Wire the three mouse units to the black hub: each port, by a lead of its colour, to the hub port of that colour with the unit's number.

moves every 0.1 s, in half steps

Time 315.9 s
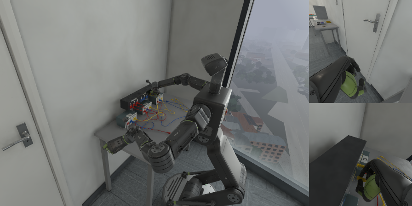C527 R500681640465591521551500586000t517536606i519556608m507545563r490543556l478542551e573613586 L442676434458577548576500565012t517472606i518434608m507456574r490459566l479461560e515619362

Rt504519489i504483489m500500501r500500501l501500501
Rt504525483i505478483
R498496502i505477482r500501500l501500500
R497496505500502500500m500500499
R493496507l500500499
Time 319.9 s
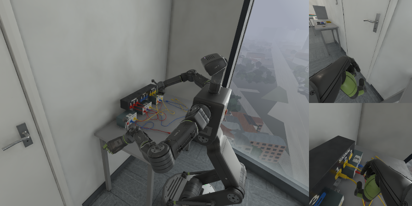C527 R515677635464591521549500587011t517528606i518565608m506544574r490540566l479539559e588606594 L442676434458577548576500565012t517472606i518434608m507456574r490459566l479461560e515619362

R580478527498496500500e580484521
R573490559498494500500e575510518
R569498577498494498500
R566498582500494500500
R564500580500494500500
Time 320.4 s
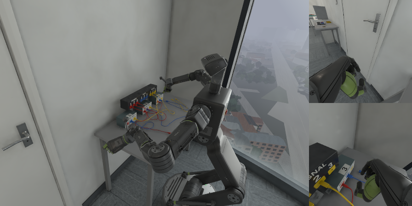C527 R533675653463591518544500590011t517528606i518565608m506544574r490540566l479539559e607606599 L442675434458577548576500565012t517472606i518434608m507456574r490459566l479461560e515619362

R563500578500496500500
R563498578500496500500
R561504574502494500500
R546528556
R529552536
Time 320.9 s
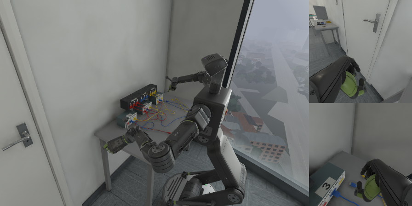C527 R547680672463591516540500592011t517528606i518565608m506544574r490540566l479539559e615609600 L442675434458577548576501565012t517472606i518434608m507456574r490459566l479461560e515619362

R514564516
R505566503
R502566498
R501566496e469528496
R502562498
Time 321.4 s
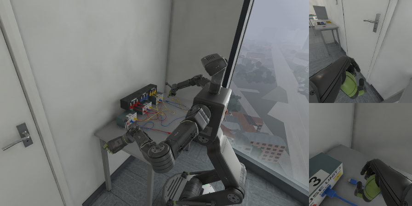C527 R548699673463591516540500592011t517528606i518565608m506544574r490540566l479539559e608618599 L442675434458577548576500565012t517472606i518434608m507456574r490459566l479461560e515619362

R500554498
R502540498500498500500
R502522498
R502508500500500500500
hold
